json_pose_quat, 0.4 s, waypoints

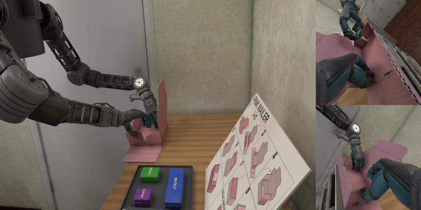R 444 15 889, 32 37 -87, 64 59 49, 46, tips 14 15 124, 21 75 125, 4 76 125, -13 76 122. L 521 182 838, 42 1 -91, -5 100 -1, 0, tips 18 -43 122, 22 -55 123, 5 -53 124, -12 -53 120. Base. Camera 535 -976 1283, -1 96 -28, 100 -1 -7
{"right": {"position": [0.444, 0.015, 0.889], "rotation": [0.078, 0.382, 0.888, 0.242], "gripper": 0.046, "thumb": [0.014, 0.015, 0.124], "index": [0.021, 0.075, 0.125], "middle": [0.004, 0.076, 0.125], "ring": [-0.013, 0.076, 0.122]}, "left": {"position": [0.521, 0.182, 0.838], "rotation": [0.214, -0.027, 0.976, -0.001], "gripper": 0.000, "thumb": [0.018, -0.043, 0.122], "index": [0.022, -0.055, 0.123], "middle": [0.005, -0.053, 0.124], "ring": [-0.012, -0.053, 0.120]}, "base": [0.000, 0.000, 0.000]}

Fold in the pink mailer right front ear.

{"right": {"position": [0.437, 0.048, 0.887], "rotation": [-0.052, 0.333, 0.908, 0.250], "gripper": 0.044, "thumb": [0.016, 0.017, 0.124], "index": [0.021, 0.077, 0.125], "ring": [-0.013, 0.077, 0.122]}, "left": {"position": [0.521, 0.185, 0.822], "rotation": [0.212, -0.025, 0.977, 0.007], "thumb": [0.018, -0.064, 0.112], "index": [0.020, -0.043, 0.119], "middle": [0.005, -0.049, 0.122]}}
